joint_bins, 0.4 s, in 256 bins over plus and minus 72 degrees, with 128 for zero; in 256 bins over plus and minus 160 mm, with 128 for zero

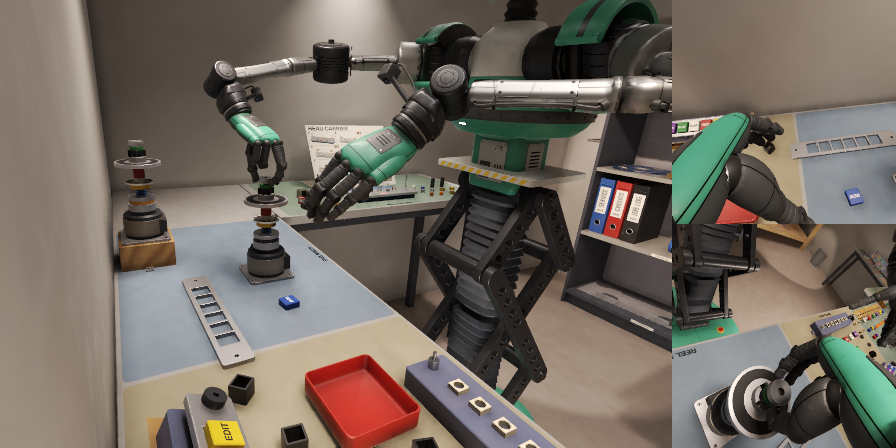R joints 91 29 -104 53 134 -88 -106, 525 -167 226, 0 -1 -100, -56 83 0, 33, tips 15 23 124, 24 70 125, 7 71 125, -10 42 56, -22 42 51. L joints 69 62 -78 119 -137 54 -87, 507 134 252, 13 -46 -88, -97 -26 0, 96, tips 15 12 123, 21 -106 124, 4 -106 125, -13 -107 122, -28 -104 102. Torso joints 349. Base. Camera 798 660 408, -46 -83 -31, -88 47 5

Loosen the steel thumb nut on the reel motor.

140 157 115 176 114 189 209 92 128 128 129 128 128 128 128 128 128 128 128 132 129 127 133 128 128 128 128 128 128 128 255 128 128 128 128 128 128 128 128 128 128 128 128 128 128 128 128 128 128 128
